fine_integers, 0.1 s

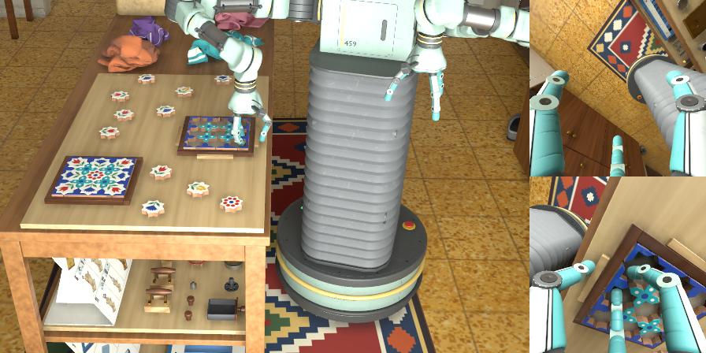R 410 -277 35, 0 0 -100, 27 -96 0, 46, tips 0 -45 146, 22 11 146, -22 11 146. L 425 190 224, 0 0 -100, 0 -100 0, 142, tips 0 82 147, 71 -41 147, -71 -41 147. Base. Camera 2071 231 1018, -81 -22 -54, -27 96 1
40954,-27674,3511,-31090,-4264,-33,4647,0,-4503,14641,2188,1070,14585,-2187,1065,14622,42474,19024,22438,-31412,-34,-5,14210,0,8200,14657,7109,-4105,14653,-7108,-4105,14653,0,0,0

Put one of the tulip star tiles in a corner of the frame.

40990,-27666,3552,-31089,-4262,-47,7043,0,-4705,14641,3552,1947,14579,-3554,2018,14613,42466,19023,22443,-31406,-33,-9,14210,0,8202,14656,7110,-4105,14652,-7110,-4105,14652,13,-3,1
